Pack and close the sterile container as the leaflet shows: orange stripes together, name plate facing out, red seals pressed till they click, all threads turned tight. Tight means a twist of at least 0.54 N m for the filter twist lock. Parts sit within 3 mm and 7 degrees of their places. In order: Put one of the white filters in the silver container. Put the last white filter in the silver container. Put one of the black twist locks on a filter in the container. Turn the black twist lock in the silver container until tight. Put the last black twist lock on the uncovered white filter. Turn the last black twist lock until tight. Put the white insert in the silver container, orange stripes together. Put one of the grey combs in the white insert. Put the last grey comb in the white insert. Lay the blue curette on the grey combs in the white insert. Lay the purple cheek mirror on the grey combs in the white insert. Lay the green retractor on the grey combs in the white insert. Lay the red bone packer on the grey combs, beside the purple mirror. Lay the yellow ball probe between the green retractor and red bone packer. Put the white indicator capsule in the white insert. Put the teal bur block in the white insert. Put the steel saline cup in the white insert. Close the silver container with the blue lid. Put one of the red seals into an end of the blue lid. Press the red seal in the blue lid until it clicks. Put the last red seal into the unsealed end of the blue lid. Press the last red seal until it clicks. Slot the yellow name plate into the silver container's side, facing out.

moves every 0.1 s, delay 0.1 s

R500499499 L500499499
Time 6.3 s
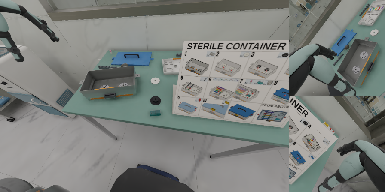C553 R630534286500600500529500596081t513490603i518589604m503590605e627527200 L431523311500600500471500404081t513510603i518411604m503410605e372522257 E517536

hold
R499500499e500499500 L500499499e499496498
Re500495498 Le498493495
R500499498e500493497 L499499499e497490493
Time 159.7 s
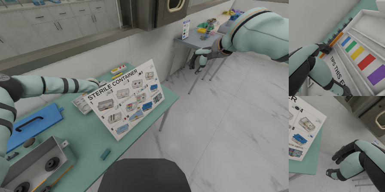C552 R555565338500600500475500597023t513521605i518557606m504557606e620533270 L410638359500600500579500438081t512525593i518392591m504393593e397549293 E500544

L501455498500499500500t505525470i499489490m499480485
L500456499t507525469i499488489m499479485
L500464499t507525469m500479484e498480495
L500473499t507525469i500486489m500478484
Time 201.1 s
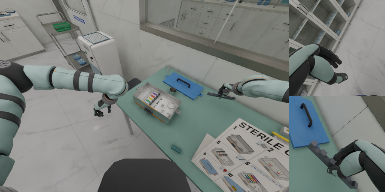C552 R611613340501600500526500597009t513527605i517549606m504549605e628535254 L448612311499600500594501533023t512479605i518443605m504443605e407544300 E500544

R443498508500483501500e491504523
R443498507500483501500e490503526
R443498507500482500500
R444499507500482500500
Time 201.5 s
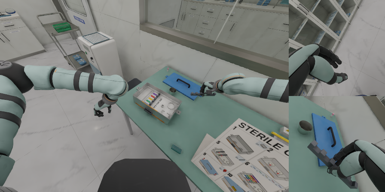C552 R586613344500600500500500600009t513527605i517549606m504549605e625537263 L448612311499600500594501533023t512479605i518443605m504443605e407543300 E500544

R444497508500483501500
R444498508500483501500
R444498507500483500500
R444498507500483500500e474505531
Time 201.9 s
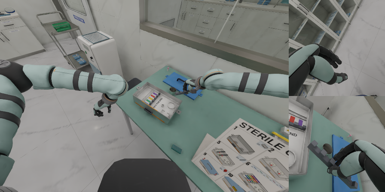C552 R562613348500600500473500596009t513527605i517549606m504549605e618540275 L448612311499600500594501533023t512479605i518443605m504443605e407543299 E500544

R444498508501483501500e470503531
R444498508501483501500e470506528
R444498507500483500500e466507528
R444499507500483500500e462506527
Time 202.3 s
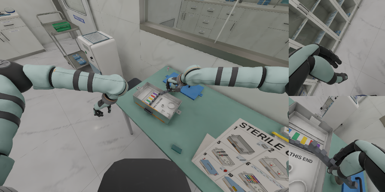C552 R537613352500600500449500586009t513527605i517549606m504549605e606542288 L449612311500600500594500533023t512479605i518443605m504443605e407543299 E500544

R445500507500483501500e461509524
R447502507501484501500
R452505506501485500500
R466509504501489500500
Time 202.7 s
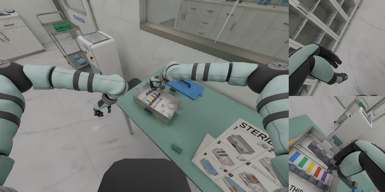C552 R513614356500600500429500570009t513527605i517549606m504549605e589546299 L449612311500600500594500533023t512479605i518443605m504443605e407543299 E500544

R480511502500494501500t500504499m500499500
R491507500
hold
R501498499501500500500
